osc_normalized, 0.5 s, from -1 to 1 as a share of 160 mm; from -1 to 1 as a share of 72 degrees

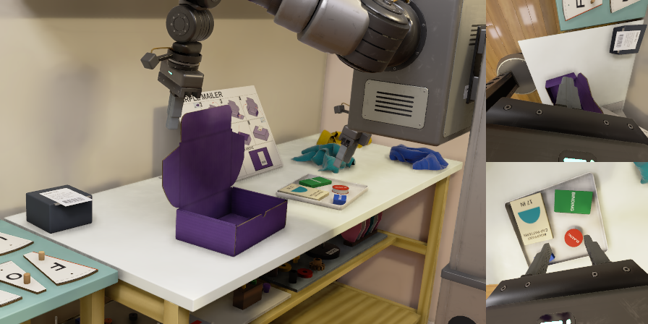R 447 -481 905, 31 2 -95, 7 -100 0, 63. L 487 257 1111, 17 1 -99, 91 -40 15, 0. Camera -382 1250 1390, 55 -80 -26, -81 -58 6

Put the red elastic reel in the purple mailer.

[0.000, -0.040, -0.278, 0.001, -0.007, 0.000, -0.15, 0.000, 0.000, 0.000, 0.000, 0.000, 0.000, 1.00]
